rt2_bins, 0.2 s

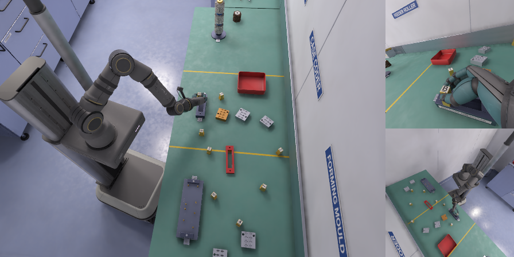R 369 421 77, -31 77 -55, 95 29 -12, 13, tips 13 26 105, 20 51 105, 5 52 105. Base. Camera 710 -295 1142, -24 42 -87, 92 40 -6

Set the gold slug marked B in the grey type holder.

0 130 131 127 127 130 128 254 128 128 128 128 128 128 128 128 128 128 128 128
